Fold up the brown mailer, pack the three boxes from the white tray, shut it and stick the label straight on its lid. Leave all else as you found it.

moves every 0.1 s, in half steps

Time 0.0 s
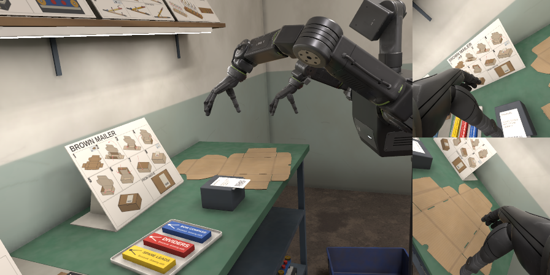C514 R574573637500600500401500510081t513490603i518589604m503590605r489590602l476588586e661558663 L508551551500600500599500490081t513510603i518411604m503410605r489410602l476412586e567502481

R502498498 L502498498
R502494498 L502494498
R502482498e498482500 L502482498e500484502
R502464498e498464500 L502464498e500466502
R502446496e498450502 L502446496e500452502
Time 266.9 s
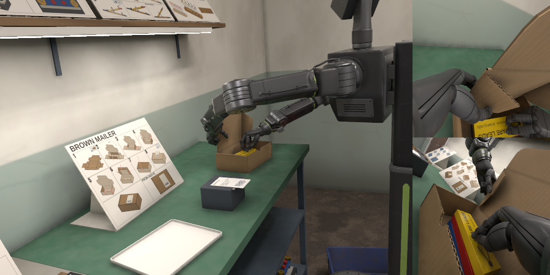C514 R533613646459588478413454481000t512542601i521542605m505549604r492535548l482535543e637566689 L508594635563553556576468444027t512477604i519440605m505436605r492467552l482467547e520537531

Rt505521487i495485492m499483493r500500501l500500501 L492496510t501489498i500506499m500510498l500500499
Rt504519488i494486493m499484493r500500499l500500499 L492496510t501490497i500506499m500510498
Rt503516491m500484493r500501498 L492494508t501489497i500506499m499510498r500499499l500499499
Ri495484492 L492494510t501489497i500506499m499510498r500499498l500499498
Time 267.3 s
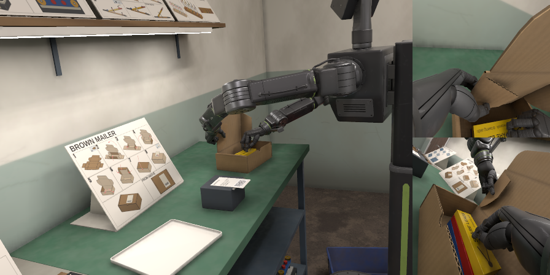C514 R533613646459588478413454481000t514548598i520542605m507547603r492536548l482535544e637566689 L507593636563553556576468444014t512470602i519446604m505443604r492465551l482466546e520538532

Ri495484492l500500499 L492494508t501489497i499506499m499509498
L494496508t502489496i499506498m500510497
L494496506t502489496i499506498m500510496
Rt503512493i496486493m501487495r499500499l500501499 Lt502488495i500506498m500510496
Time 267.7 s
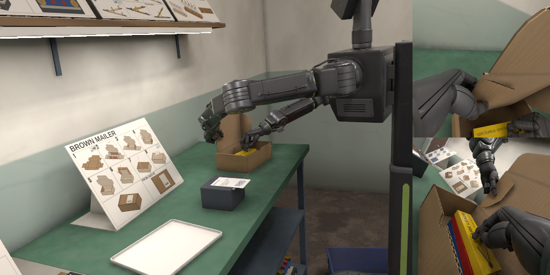C514 R533613646459588478413454480000t512550598i520541605m503546603r492536547l481535543e637566689 L505592637563553556576468444005t512466602i519450603m505447604r492465549l482466544e520538533

Rt502504498i498490495m501491498r499501498l500501498 Lt502487495i500506498m500511496
Rt501495503i500495497m502496500 Lt503485494i499507498m500511496r500500499
Rt500488506i500500499m503500502 Lt503483493i499507498m499512496
Rr500499501l501499501 Lt503481492i499508498m499512495l500500499
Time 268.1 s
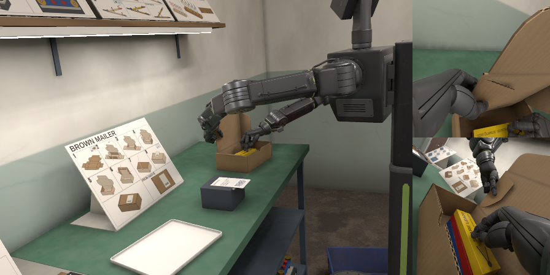C514 R533613646459588478413455480000t514547600i522542605m505546603r491537546l481536541e637566689 L505592637563553556577468444004t511466602i519452603m505448604r492465549l482466544e520538533

Rr500499503l501499503 Lt504480490i499509497m499514494
Ri499498499r500498504l501499504 Lt505478489i499510496m499515493r500499499
Rt498491503l501499503 Lt505477489i498511496m499516493
Rm500499502r500499502 Lt505476488m499516492l500499499
Rt497491503
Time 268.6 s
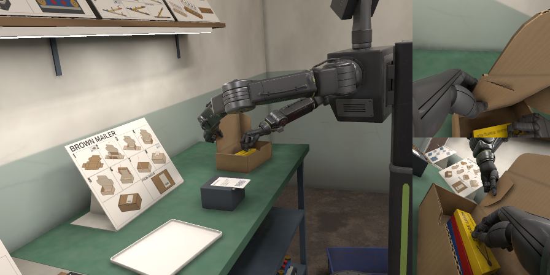C514 R533613646459588478413455481000t514547601i522542604m505546603r491535550l482534545e637566689 L505592637563553556577469444003t510466603i519453604m503448605r492464548l481465543e520538533

Rt497491503r500500501l500500501
Ri500499500
Lt508475487m502517491
hold
hold
Rm499500502
hold
Rt497491502
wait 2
Rt498491503
